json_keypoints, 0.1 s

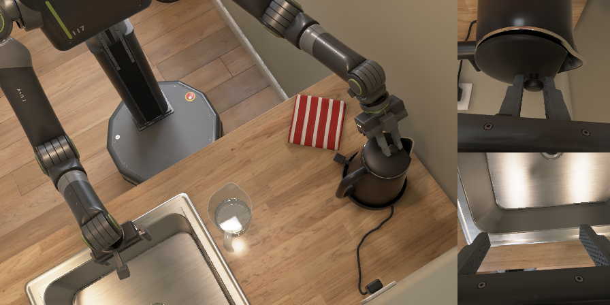R 641 -234 189, 0 0 -100, 0 -100 0, 110. L 776 459 246, 64 5 -76, 0 100 7, 23. Camera 1033 -22 1508, -34 10 -94, 50 86 -9
{"right": {"points": [640.9, -233.6, 309.0, 640.6, -168.8, 188.8, 640.6, -298.8, 189.1]}, "left": {"points": [698.8, 452.8, 338.0, 775.9, 480.6, 247.6, 775.9, 437.4, 244.7]}}

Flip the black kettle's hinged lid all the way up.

{"right": {"points": [640.8, -233.7, 308.9, 640.7, -168.8, 188.8, 640.7, -298.8, 188.9]}, "left": {"points": [699.1, 430.4, 345.9, 776.3, 471.4, 261.3, 776.3, 431.9, 251.9]}}
